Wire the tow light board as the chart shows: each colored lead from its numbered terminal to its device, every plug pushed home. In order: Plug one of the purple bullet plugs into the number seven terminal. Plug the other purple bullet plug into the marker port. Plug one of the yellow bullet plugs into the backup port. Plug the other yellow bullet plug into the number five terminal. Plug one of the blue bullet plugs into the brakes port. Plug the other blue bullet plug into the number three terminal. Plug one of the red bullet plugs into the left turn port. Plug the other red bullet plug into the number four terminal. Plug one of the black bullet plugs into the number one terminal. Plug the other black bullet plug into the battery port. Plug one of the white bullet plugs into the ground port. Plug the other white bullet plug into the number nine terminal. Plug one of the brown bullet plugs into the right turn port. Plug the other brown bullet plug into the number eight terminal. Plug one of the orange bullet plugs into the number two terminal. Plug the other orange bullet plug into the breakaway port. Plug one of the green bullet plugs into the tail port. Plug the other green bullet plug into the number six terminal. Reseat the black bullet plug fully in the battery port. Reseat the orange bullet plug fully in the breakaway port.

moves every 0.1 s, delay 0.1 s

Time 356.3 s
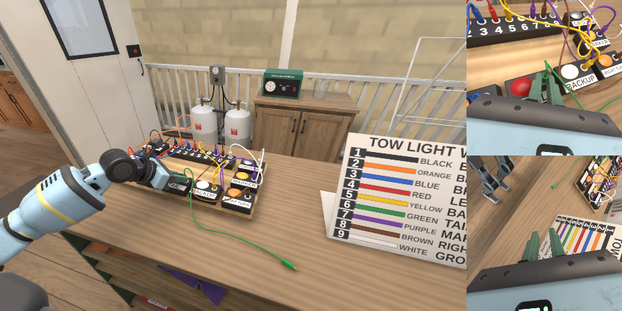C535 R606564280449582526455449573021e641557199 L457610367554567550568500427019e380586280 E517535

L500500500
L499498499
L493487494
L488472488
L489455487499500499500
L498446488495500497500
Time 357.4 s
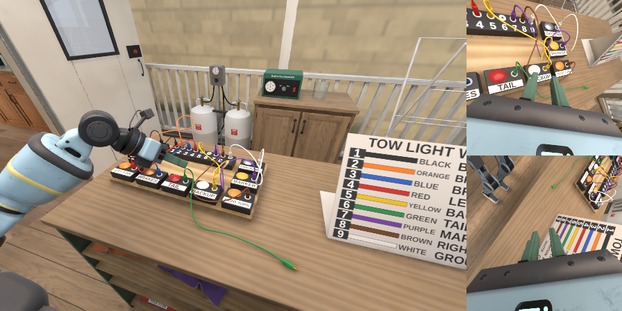C535 R607565280449582526455449573021e641557199 L464584354565571527567462437025e381578288 E517535

L542494467461495493500
L544496467460494497500
L545497466460493500500
L546499465462491504500
L547501464463488508500
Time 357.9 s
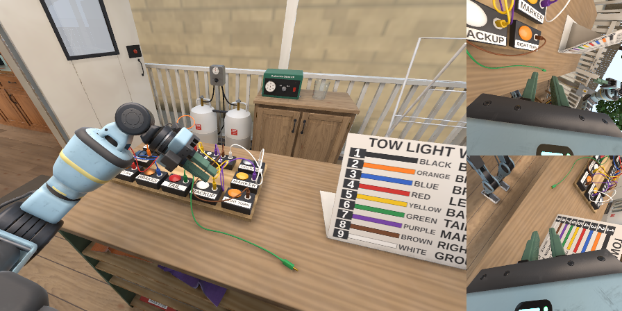C535 R606565280449582526455449573021e641557199 L488581336573566484565425488025e399582300 E517535

L548503464464486512500
L548507464466484515500
L548515466470482518500
L547522467473480521500
L544532470476479521500
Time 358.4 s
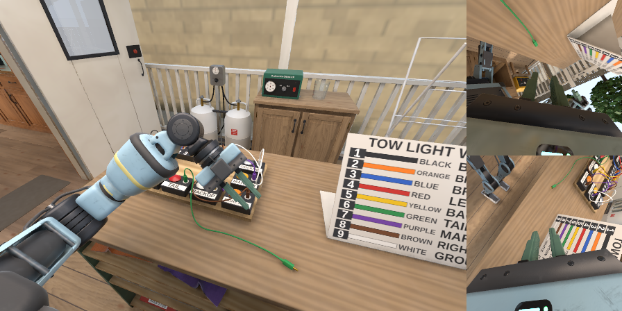C535 R606565280449582526455449573021e641557199 L513584317567564462573453549025e417584307 E517535

L539541474480480519500
L530552480485484516500
L521556487490488511500
L511549493494493506500e504517490
L504536498498497502500
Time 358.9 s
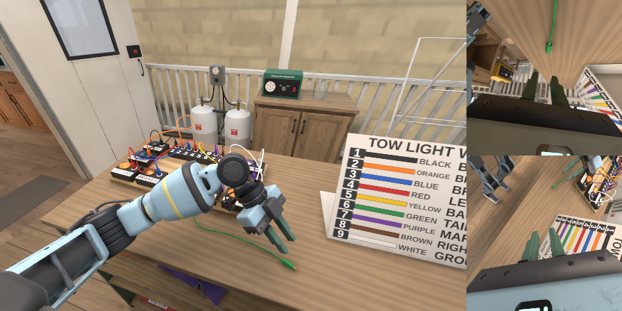C535 R606565280449582526455449573021e641557199 L532607305558570459561497579025e431592305 E517535

L500519500500499501500
L500507500
hold
hold
L501507501500499499500
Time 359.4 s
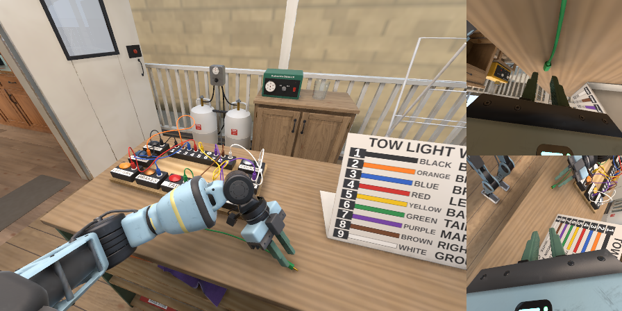C535 R606565280449582526455449573021e641557199 L533617304557571459559500581025e432595303 E517535

L503513501
L502515501
L501512500
L500509500
L500505500
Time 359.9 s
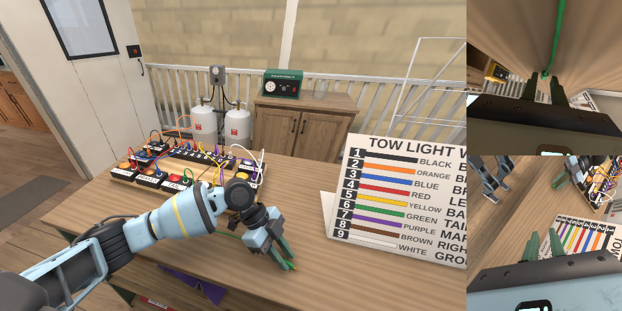C535 R606565280449582526455449573021e641557199 L534623304558570459558500581025e432597301 E517535

hold
L500501500
L500501500500500500474
hold
hold
hold
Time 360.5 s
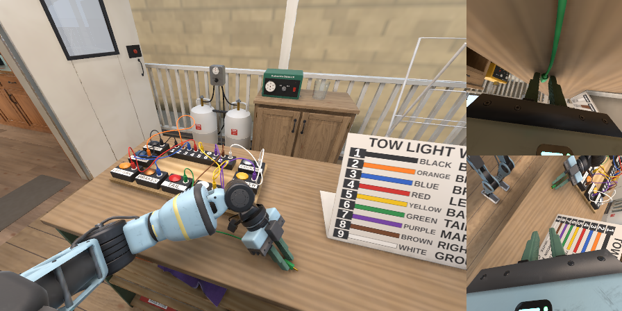C535 R607565280449582526455449573021e641557199 L534624304558570459558500581013e432598301 E517535

hold
hold
L500497500
L500492500
L500483500
L500475500
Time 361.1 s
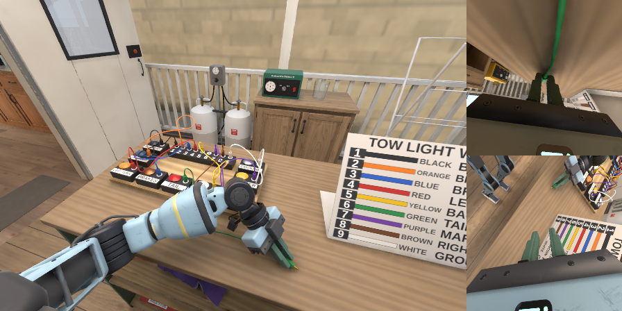C535 R606565280449582526455449573021e641557199 L534622304558571459558500581012e432597301 E517535

L499464501501500500500
L497456503502500501500
L495447509504501501500
L491443515507501502500
L486444525511502503500
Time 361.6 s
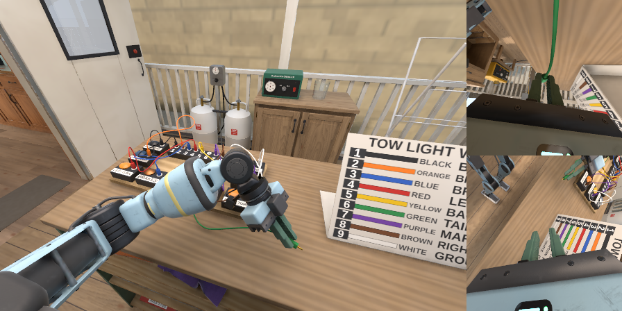C535 R606565280449582526455449573021e641557199 L533599307557573462558496581012e433589307 E517535

L481450534515503504500e497456519
L477458543519504506500
L473466549522504507500
L470475554523505508500
L468483558524505510500
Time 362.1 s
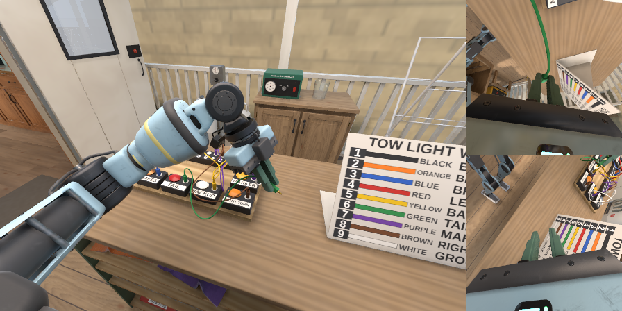C535 R606564280449582526455449573021e641557199 L520576329547587485565477573012e431566316 E517535

L467489560525506512500
L467492562525507513500
L466497562524507515500
L465500562524506516500e492481500
L465503562523506517500e493484500
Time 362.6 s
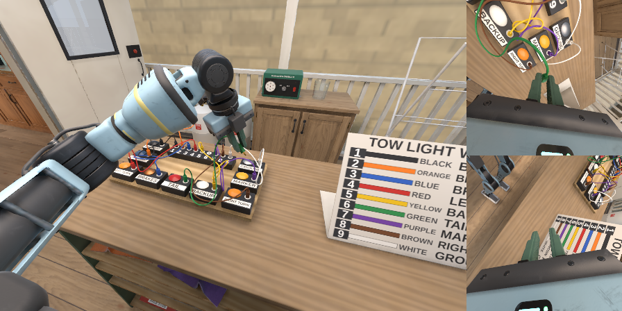C535 R606565280449582526455449573021e641557199 L502572361525595521580468551012e427553317 E517535

L466505562522507517500e495489500
L467510561521506518500e498495500
L467513560520506519500
L468521558518505520500
L470530553517504519500
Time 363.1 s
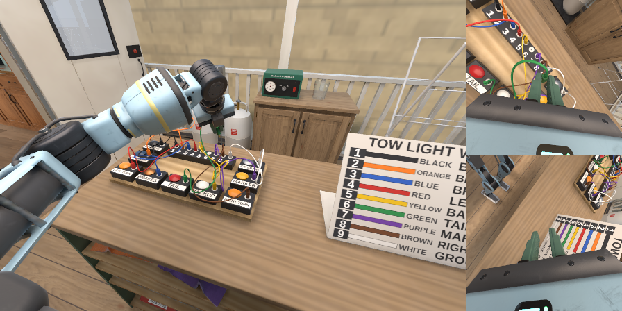C535 R606565280449582526455449573021e641557199 L483576393498585553594483531012e425547317 E517535

L476540544514504516500
L482548534510503512500
L490546520506502507500e507519500
L497537508503501503500e504514499
L501522502
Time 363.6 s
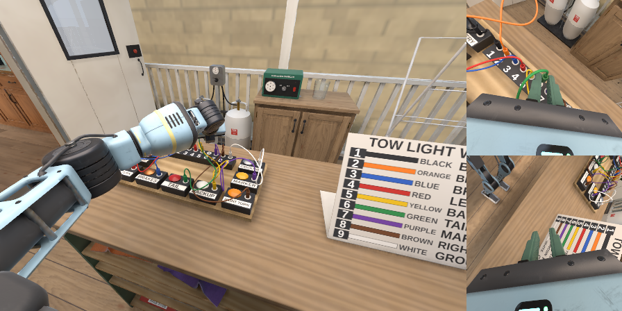C535 R606565280449582526455449573021e641557199 L472597410483572568597500524012e429556317 E517536

hold
L501502499500500500500
hold
L500502500
L500505500
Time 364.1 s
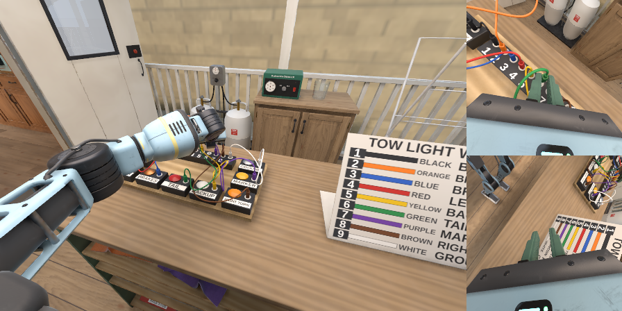C535 R606565280449582526455449573021e641557199 L473601411483571568597500524012e429558317 E517535

L499509499
L499513499
L499514500
L500511500
L500507500
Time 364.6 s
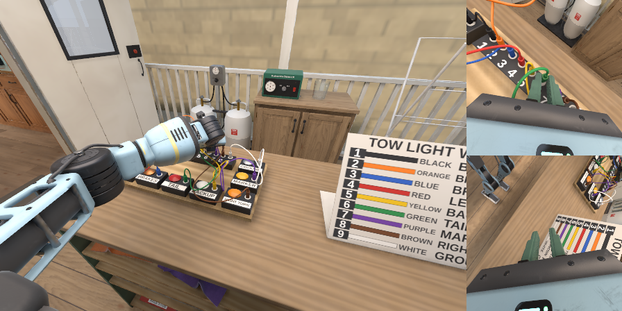C535 R607565280449582526455449573021e641557199 L472606410483571568597500524012e429561317 E517535

L500505500
L500505500
L500504501
L500505501
hold
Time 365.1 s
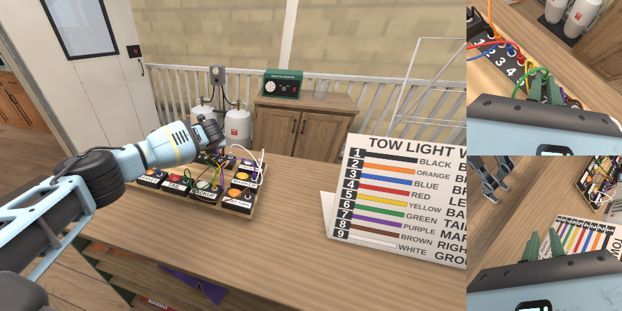C535 R607565280449582526455449573021e641557200 L472608411483571568597500524012e430562317 E517535

L500504500
hold
hold
L500507500
L500510500
L500512501
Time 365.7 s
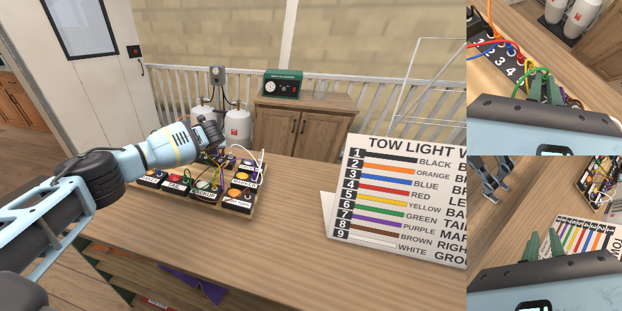C535 R606565280449582526455449573021e641557200 L472609411483571569597500524012e430562317 E517535

L500513501
L500516501
L500518501
hold
hold
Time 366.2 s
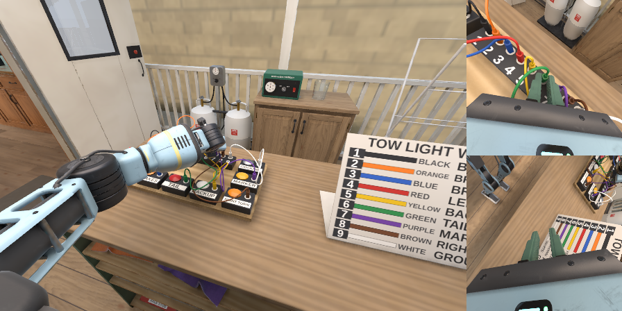C535 R607565280449582526455449573021e641557200 L472611411483570570597500525012e431564317 E517535

L500507500
L500502500
L500500500
hold
hold
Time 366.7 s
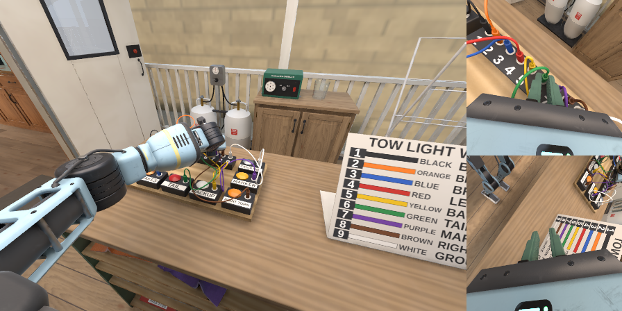C535 R606565280449582526455449573021e641557199 L472610410483571568597500524012e430563316 E517536

hold
L500500500500500500510
L500500500500500500509
hold
hold
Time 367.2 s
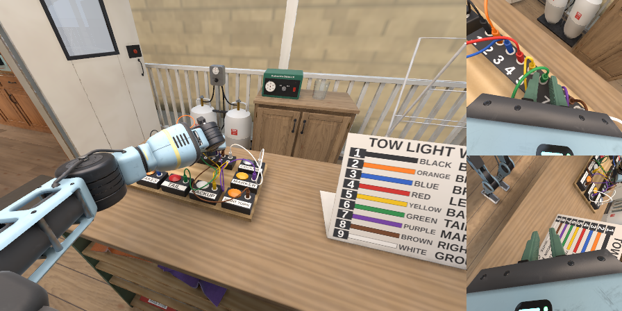C535 R606565280449582526455449573021e641557199 L472610410483571568597500524021e430563316 E517535

L501498498
L502487490
L504473483e485486501
L504455480e485478502
L503443482e488474502
L501437486499501500500e490471501
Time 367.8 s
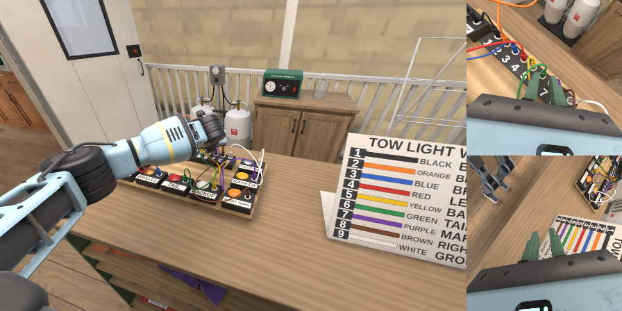C535 R606565280449582526455449573021e641557199 L474599404483571569597500524021e425558316 E517536

L496439487498504501500e488472499
L486444478496510500500e470475494
L477458465494517500500
L469473455493522499500
L466483449493525499529
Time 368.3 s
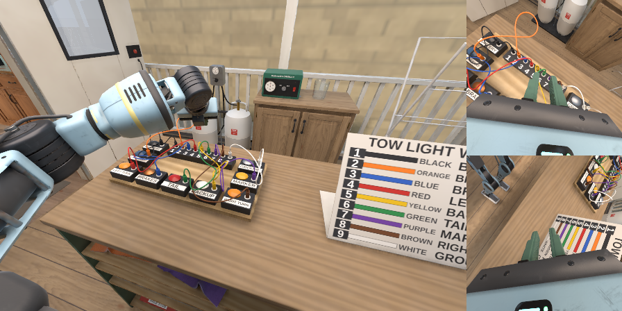C535 R606565280449582526455449573021e641557199 L469569393493574566599501510021e411545314 E517535

L464492446493526499500e433500463
L465496445495526498500
L465496445496525497500
L464497444497525497500
L463496444498523497500
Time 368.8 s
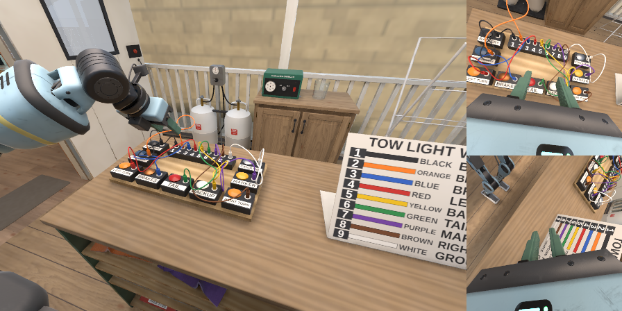C535 R606564280449582526455449573021e641557199 L451563365524580555594496465050e378545294 E517535

L463496445499522497500
L463496445500521496500
L464495447500519496500
L470496456501515496500
L478497468501511497500e490498458
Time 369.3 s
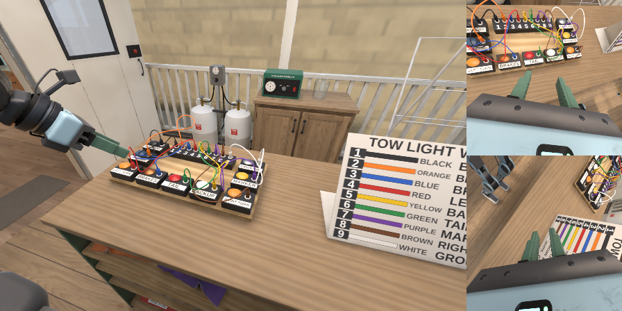C535 R606564280449582526455449573021e641557199 L432560335547578541573491432050e358543259 E517535

L489499484500506499500
L497500496
hold
hold
hold
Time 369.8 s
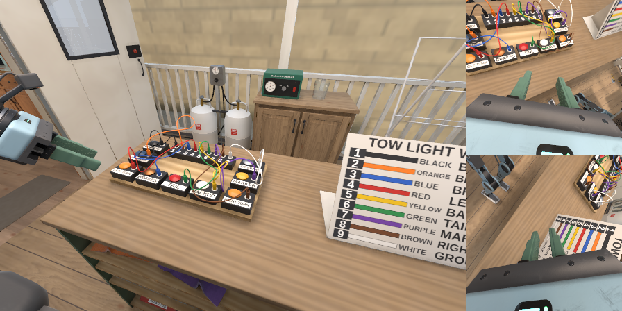C535 R607565280449582526455449573021e641557199 L426559326553577536565490425050e355543247 E517535

hold
hold
L499501500
hold
hold
hold
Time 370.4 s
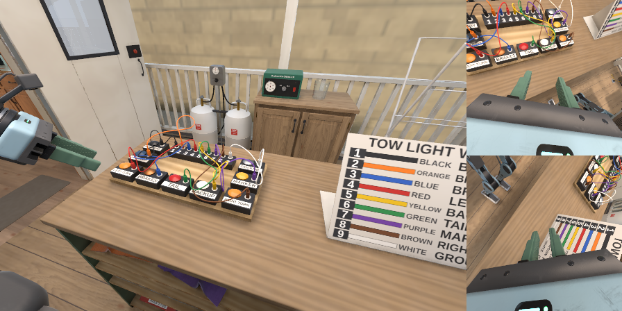C535 R607565280449582526455449573021e641557199 L426560326553577536565490425050e355543247 E517535

B501502496
B503507483
B507514465
B511521450
B514525440
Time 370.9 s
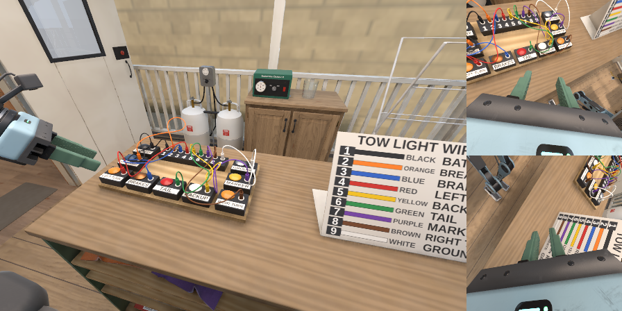C535 R606565280449582526455449573021e642557202 L426559327553577536565490425050e355543244 E517535

B515526436
B514525438
B511521447
B508516460
B505509478
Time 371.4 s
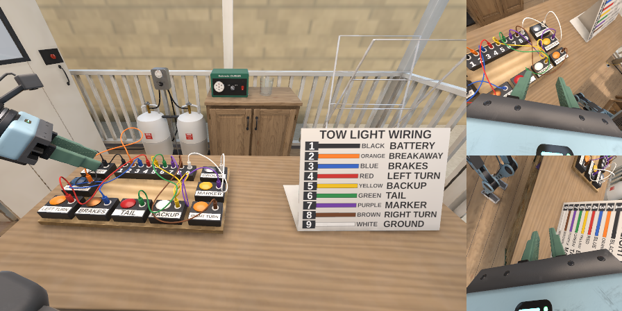C535 R607565280449582526455449573021e642557200 L426560326553577536565490425050e355543244 E517536

hold
hold
hold
hold
hold
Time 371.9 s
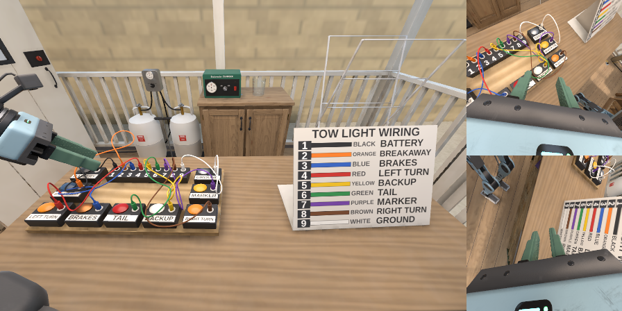C535 R606565280449582526455449573021e641557200 L426559326553577536565490425050e355543248 E517535

hold
hold
hold
L489502511495492501476
L477503524489482503500
L467505535485473504500
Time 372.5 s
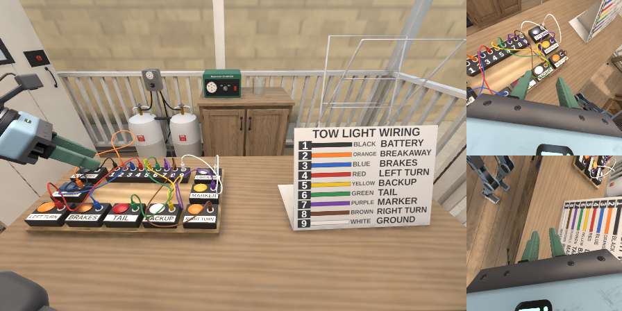C535 R606565280449582526455449573021e641557199 L424560328551578536568489428050e355543249 E517535

L461506541483467505500
L457506544484464506500
L456505545486463506500
L456504545489461506500
L456505544491460507500
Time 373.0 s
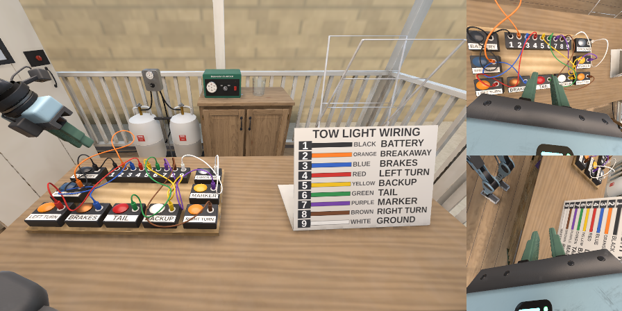C535 R606565280449582526455449573021e641557199 L403563349522591534597483483026e361544267 E517535

L456506544494460508500e522499538
L456509544497460508500
L456517543500461508500
L460530540501464508500
L468544533502472507500
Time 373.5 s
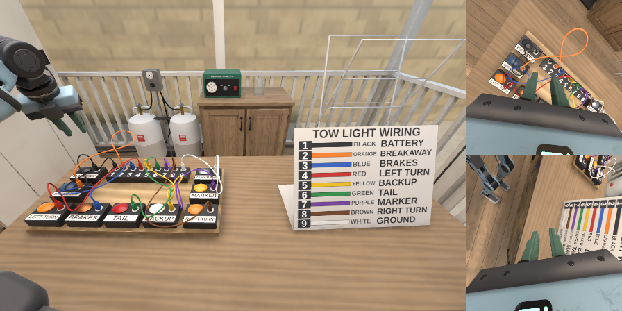C535 R606565280449582526455449573021e641557199 L380568371487595528585496553026e372545287 E517535

L477553523503480506500
L487547512503489504500
L494536506
L498520502501499500500
hold
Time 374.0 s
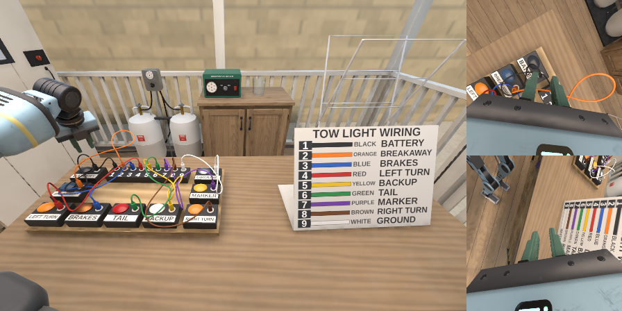C535 R607565280449582526455449573021e641557199 L369591382471593524564500577026e378551293 E517535

hold
hold
L500511499
L499522498
L499528498
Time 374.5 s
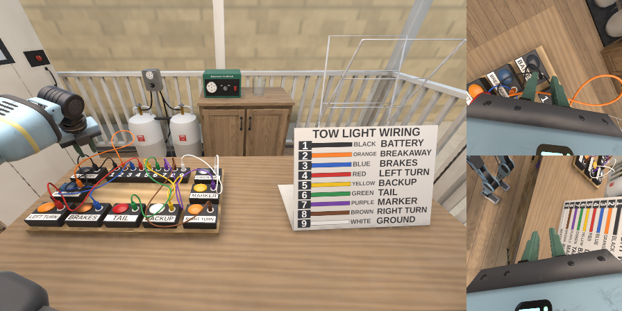C535 R606565280449582526455449573021e641557199 L369596381471593524564500577026e377553292 E517535

L499527499e498504498
L500524500
L499520501
L500517500
L500511500
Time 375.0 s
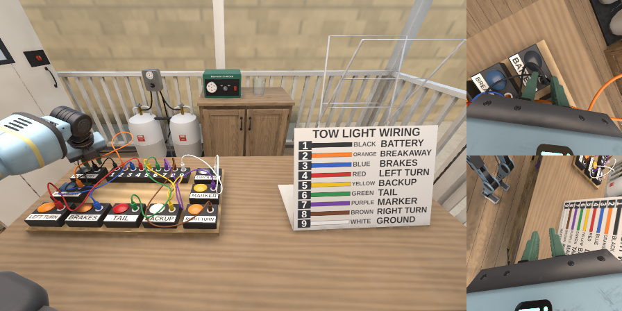C535 R607565280449582526455449573021e641557199 L369608381471593524564500577026e377556291 E517535

L500506500
hold
hold
hold
hold
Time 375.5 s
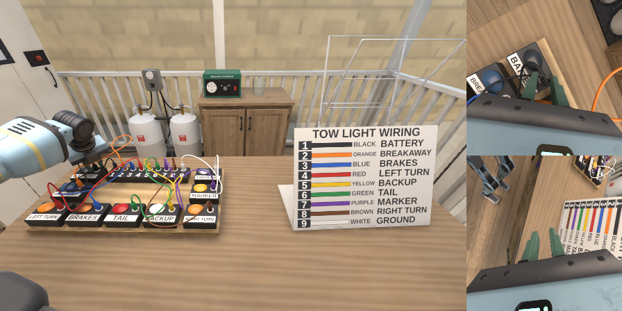C535 R607565280449582526455449573021e641557199 L369611381471593524564500577026e377557291 E517535

L500500500500500501490
L500500500500500501490
L500500500500500500490
L500500500499500500492
L500500500500500500493
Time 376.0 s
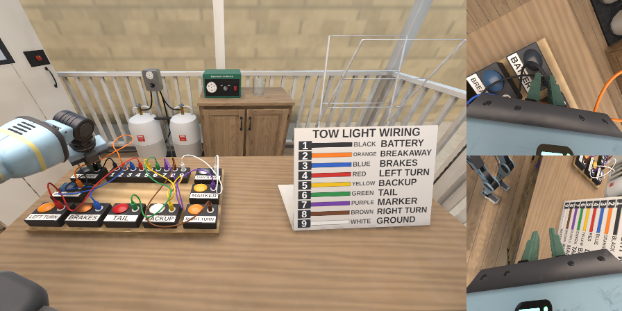C535 R607565280449582526455449573021e641557199 L369611381471593524564500577013e377557291 E517535

L500500500500500500494
L500500500500500500494
L500500500500500500494
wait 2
L500499500
L500497500
L500494500
L500492500
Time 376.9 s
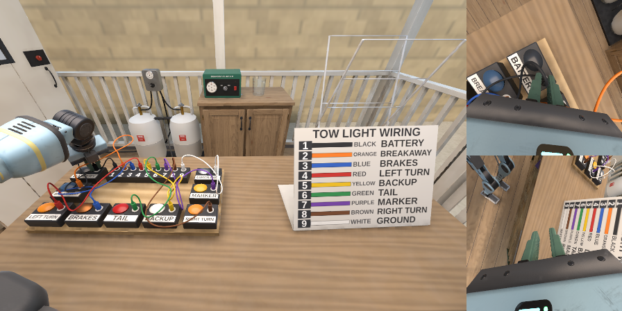C535 R607565280449582526455449573021e641557199 L369610381471593524564500577012e377557291 E517535

L500490500
L500491500
L500495500
L500497500
L500497500
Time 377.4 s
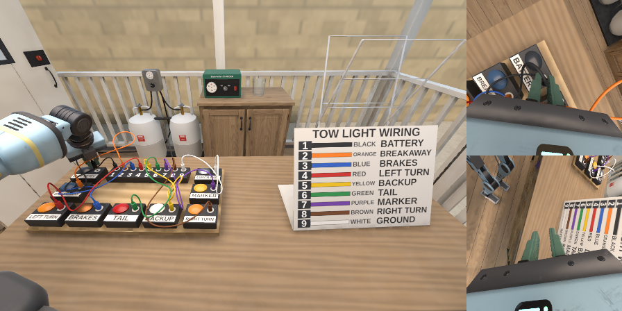C535 R607565280449582526455449573021e641557199 L369607381471593524564500577012e377556291 E517535

hold
hold
hold
hold
L502501498
L504500496
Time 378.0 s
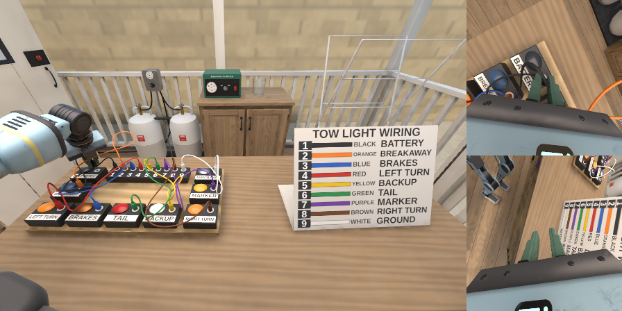C535 R607565280449582526455449573021e641557199 L369606381471593524564500577012e377556291 E517535

L506500494
L507501494
L505503496
L503504498
L501503499
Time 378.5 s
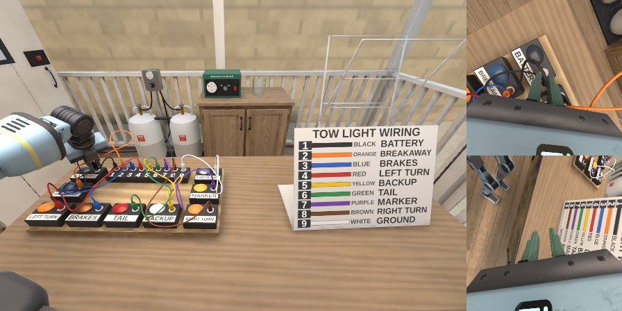C535 R607565280449582526455449573021e641557199 L371607379471593524564500577012e375556290 E517535

hold
hold
hold
hold
L498496502
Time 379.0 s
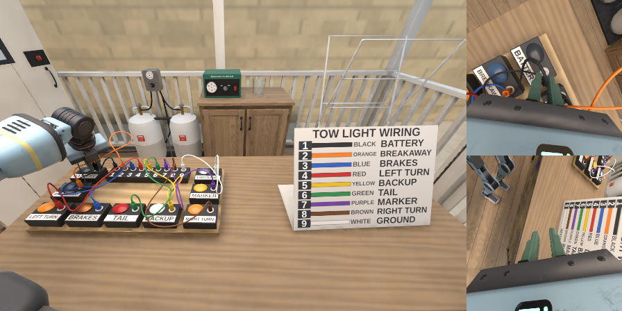C535 R607565280449582526455449573021e641557199 L372607378471593524564500577012e375556289 E517535

L496491503
L495485504
L495482504
L497482503
L500485501
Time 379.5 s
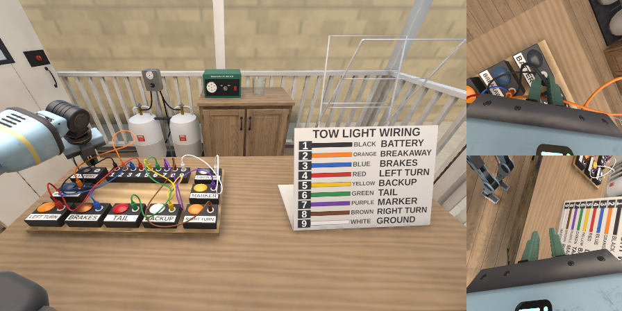C535 R607565280449582526455449573021e641557199 L370602380471593524564500577012e376555291 E517535

L500491500
hold
L500499500
hold
hold
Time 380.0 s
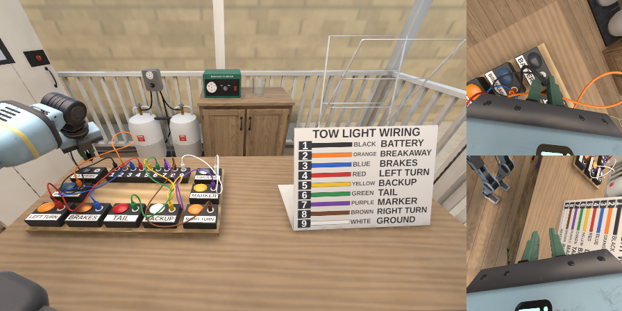C535 R607565280449582526455449573021e641557199 L370598380471593524564500577012e376554291 E517535

hold
L505500496
L510501492
L509505492
L506511495
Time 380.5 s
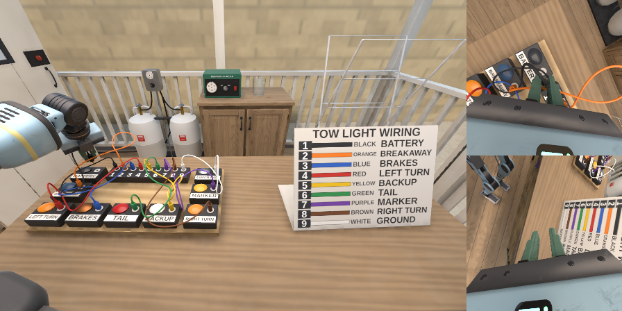C535 R607565280449582526455449573021e641557199 L372598378471593524564500577012e375554290 E517535

L502517498
L500520500
L499517500
L498512502
L494507505
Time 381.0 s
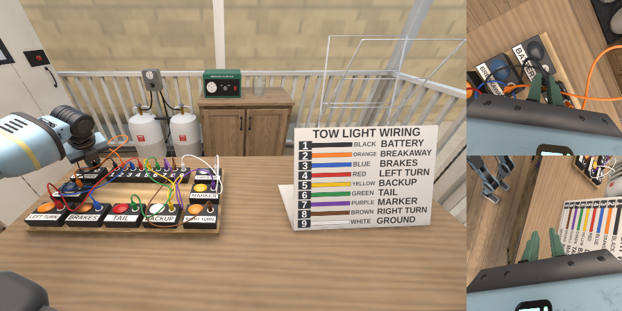C535 R607565280449582526455449573021e641557199 L373606377471593524564500577012e375556289 E517535

L491503508
L491500508
L493500506
L496500504
hold
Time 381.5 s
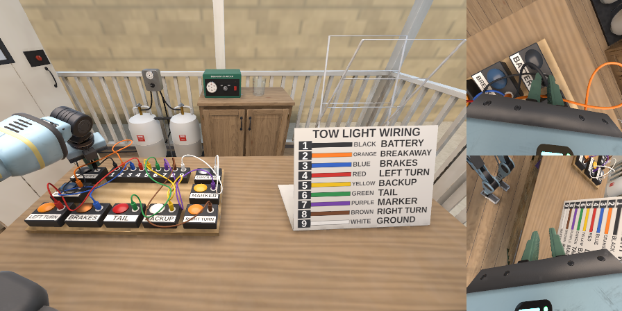C535 R607565280449582526455449573021e641557199 L369608381471593524564500577012e377557291 E517535

hold
hold
hold
hold
hold
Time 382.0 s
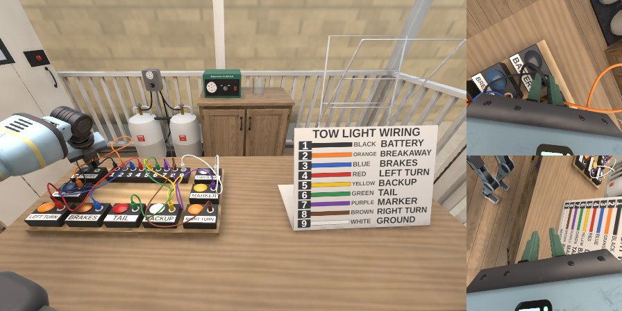C535 R607565280449582526455449573021e641557199 L369608381471593524564500577012e377557291 E517535

hold
L499501500
L499503500e499497500
L500504500
L500504500
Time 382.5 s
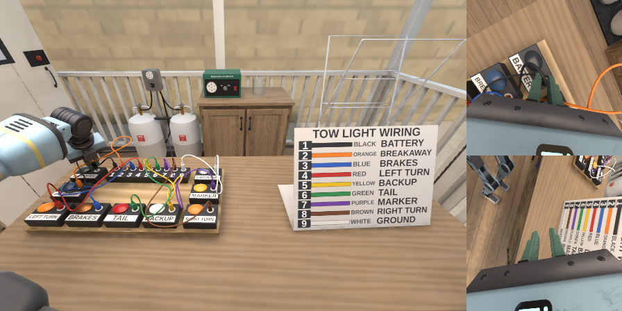C535 R606565280449582526455449573021e641557199 L369608381471593524564500577012e377556291 E517535

L499505500
hold
hold
hold
L499506500
L499509500
